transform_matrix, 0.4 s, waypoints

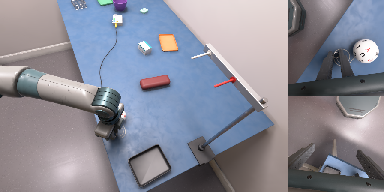R 473 -223 219, 0 0 -100, 0 100 0, 128. L 723 -37 13, 0 0 -100, 91 43 0, 19. Camera 613 -263 689, 42 34 -84, 72 -69 7
right matrix: -1.000 0.001 -0.003 0.473 0.001 1.000 0.001 -0.223 0.003 0.001 -1.000 0.219; gripper: 0.128
left matrix: -0.425 0.905 -0.003 0.723 0.905 0.425 0.001 -0.037 0.002 -0.002 -1.000 0.013; gripper: 0.019

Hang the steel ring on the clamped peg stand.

right matrix: -1.000 0.002 -0.002 0.473 0.002 1.000 0.000 -0.223 0.002 0.000 -1.000 0.219
left matrix: -0.425 0.905 -0.003 0.714 0.905 0.425 0.001 0.000 0.002 -0.002 -1.000 0.016; gripper: 0.018
